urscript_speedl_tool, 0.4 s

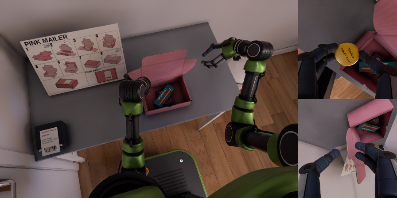R 305 810 509, -68 73 -2, -9 -11 -99, 32, tips 0 -25 146, 12 24 147, -12 24 147. L -11 884 347, -13 99 7, 65 3 76, 44, tips 0 31 145, 12 -27 146, -12 -32 147. Base. Camera 1770, 5 94 35, 100 -5 0

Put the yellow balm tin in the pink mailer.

speedl(in_tool([0.001, -0.001, 0.000, 0.00, 0.00, 0.00]), a=5) # right
rq_move(190) # right
set_thumb([0.000, 0.000, 0.000]) # right
set_index([0.000, 0.000, 0.000]) # right
set_middle([0.000, 0.000, 0.000]) # right
speedl(in_tool([-0.135, 0.194, 0.011, -0.02, -0.02, -0.01]), a=5) # left
rq_move(197) # left
set_thumb([0.000, 0.000, 0.000]) # left
set_index([0.000, 0.000, 0.000]) # left
set_middle([0.000, 0.000, 0.000]) # left
set_base([0.000, 0.000, 0.000])
